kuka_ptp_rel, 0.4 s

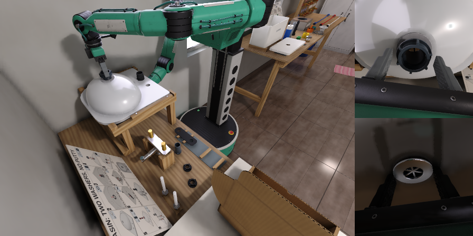R joints 25 -2 -19 53 11 77 -9, 694 -122 293, 44 6 90, 13 -99 0, 62. L joints 93 -8 -94 49 95 -89 -134, 692 -123 371, 0 0 -100, 18 98 0, 68. Torso joints 705. Base. Camera 879 667 751, -43 -56 -70, -76 65 -5

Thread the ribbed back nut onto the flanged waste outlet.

R: PTP_REL {A1 0.00, A2 0.00, A3 0.00, A4 0.06, A5 0.00, A6 -0.06, A7 -0.01}
R: GRIP(49.8)
L: PTP_REL {A1 -0.18, A2 -0.05, A3 -0.48, A4 -0.18, A5 0.39, A6 0.52, A7 30.33}
